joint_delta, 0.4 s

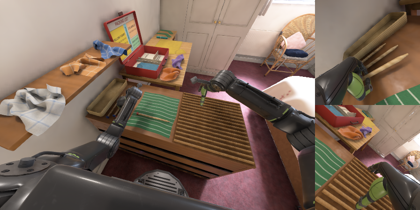R joints 72 37 -74 96 45 -76 58, 580 -147 868, 0 0 -100, 100 0 0, 96, tips 15 -12 123, 21 106 124, 4 106 125, -13 107 122, -28 104 102. L joints 29 10 -11 78 -27 -103 83, 524 343 712, 1 5 -100, -10 -99 -6, 1, tips 17 -34 106, 18 -57 108, 7 -44 64, -10 -42 57, -22 -41 52. Torso joints 351. Base. Head 12 50. Camera 98 16 1316, 63 13 -77, 21 -98 0

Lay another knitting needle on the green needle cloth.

L482504485553516503453499t500496499i501504498m500500500r500501501l501501501 B500500500 E499500
